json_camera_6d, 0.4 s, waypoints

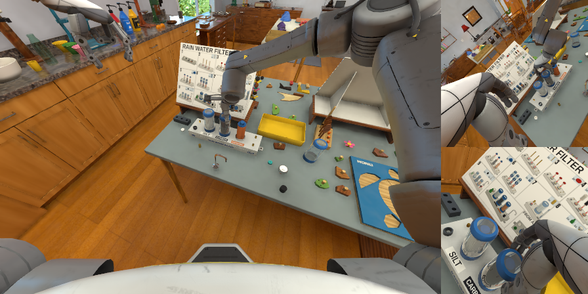R 26 -144 696, 0 64 77, 0 -77 64, 64, tips 12 11 134, 26 91 136, 7 91 135, -11 43 71. L -300 -246 412, 0 64 77, -70 55 -46, 62, tips 12 -12 134, 26 -90 135, 6 -90 135, -11 -43 71. Base. Head 0 50. Camera 592, 0 -64 -77
{"right": {"position": [0.026, -0.144, 0.696], "rotation": [-1.000, 0.003, 0.003, 0.000, -0.770, 0.638], "gripper": 0.064, "thumb": [0.012, 0.011, 0.134], "index": [0.026, 0.091, 0.136], "middle": [0.007, 0.091, 0.135], "ring": [-0.011, 0.043, 0.071]}, "left": {"position": [-0.300, -0.246, 0.412], "rotation": [0.712, 0.542, -0.447, -0.703, 0.546, -0.456], "gripper": 0.062, "thumb": [0.012, -0.012, 0.134], "index": [0.026, -0.090, 0.135], "middle": [0.006, -0.090, 0.135], "ring": [-0.011, -0.043, 0.071]}, "base": [0.000, 0.000, 0.000], "head": [-0.001, 0.874]}

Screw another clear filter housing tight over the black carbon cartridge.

{"right": {"position": [0.027, -0.144, 0.697], "rotation": [-1.000, 0.002, 0.003, 0.000, -0.770, 0.638], "gripper": 0.055, "thumb": [0.013, 0.016, 0.134], "index": [0.026, 0.087, 0.135], "middle": [0.007, 0.086, 0.135], "ring": [-0.011, 0.043, 0.071]}, "left": {"position": [-0.301, -0.246, 0.412], "rotation": [0.712, 0.542, -0.447, -0.702, 0.547, -0.456], "gripper": 0.062, "thumb": [0.012, -0.012, 0.134], "index": [0.025, -0.090, 0.135], "middle": [0.006, -0.090, 0.135], "ring": [-0.011, -0.043, 0.071]}, "base": [0.000, 0.000, 0.000], "head": [-0.001, 0.874]}
